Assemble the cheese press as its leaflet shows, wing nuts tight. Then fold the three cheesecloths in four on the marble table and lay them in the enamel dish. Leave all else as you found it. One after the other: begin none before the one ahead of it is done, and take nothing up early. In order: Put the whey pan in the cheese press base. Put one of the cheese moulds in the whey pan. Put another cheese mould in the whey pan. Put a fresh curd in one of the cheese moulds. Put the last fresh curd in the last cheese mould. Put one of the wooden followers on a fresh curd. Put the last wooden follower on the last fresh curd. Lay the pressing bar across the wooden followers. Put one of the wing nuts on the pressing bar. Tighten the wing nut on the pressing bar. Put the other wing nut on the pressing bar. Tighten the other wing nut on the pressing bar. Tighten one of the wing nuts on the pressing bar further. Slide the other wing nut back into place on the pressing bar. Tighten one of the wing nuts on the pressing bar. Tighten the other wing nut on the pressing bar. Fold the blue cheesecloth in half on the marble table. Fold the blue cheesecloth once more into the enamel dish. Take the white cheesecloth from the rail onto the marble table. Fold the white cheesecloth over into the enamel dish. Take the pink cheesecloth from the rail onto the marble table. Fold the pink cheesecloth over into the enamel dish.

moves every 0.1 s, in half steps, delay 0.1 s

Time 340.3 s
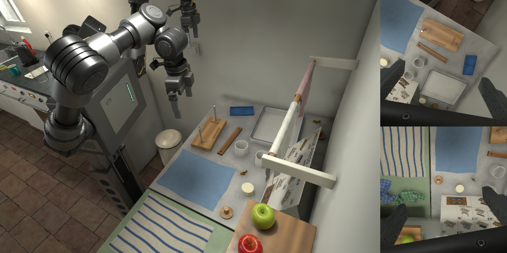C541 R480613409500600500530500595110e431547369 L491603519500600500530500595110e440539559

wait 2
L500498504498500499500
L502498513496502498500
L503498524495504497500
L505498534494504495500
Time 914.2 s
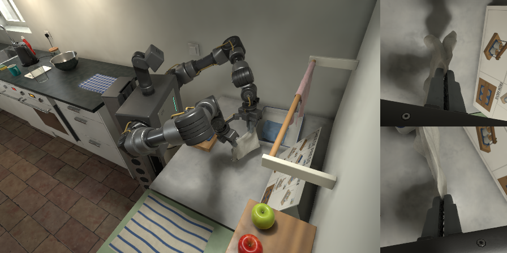C541 R531708451538592512565483426004e497616391 L553708472503598479568483429003e539628549

B515501577
R499500502 B515501575
B515501572
B512501564
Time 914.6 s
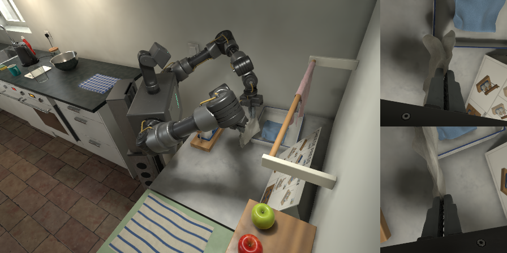C541 R543708475535592520579483441004e523616409 L560708500508598480582483445003e531628572

B510501554
R497498496 B508501539
L497498496 B505500525
hold
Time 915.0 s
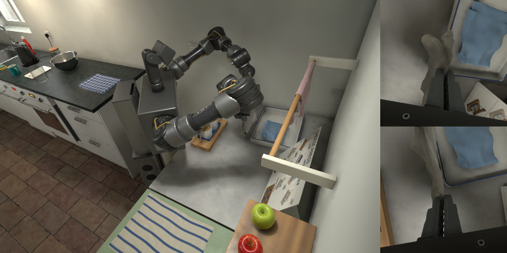C541 R548708492531592524587483453004e535616422 L561708519510598481589483457003e523628585

R498500495 L501500494
hold
hold
hold
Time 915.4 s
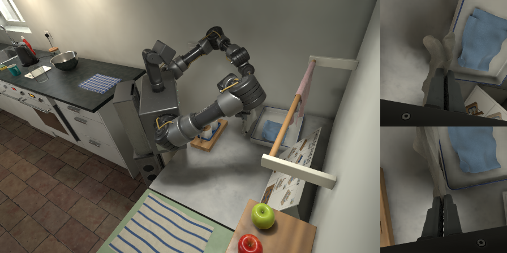C541 R548708492531592525587483454004e536616422 L561708520510598482589483458003e523628585

hold
hold
hold
hold
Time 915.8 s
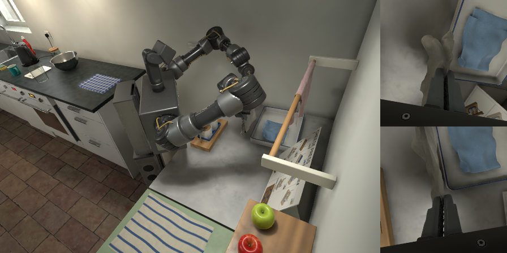C541 R548708493531592525587483454004e536616422 L561708520510598482589483458003e523628585

hold
hold
hold
hold
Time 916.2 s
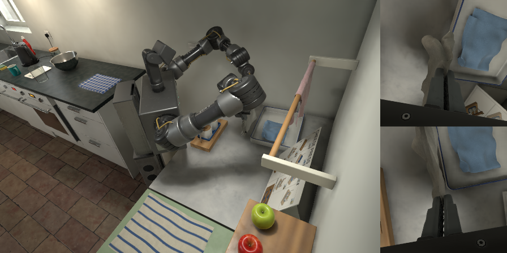C541 R548708493531592525587483454004e536616422 L561708520510598482589483458003e523628585

hold
hold
hold
hold
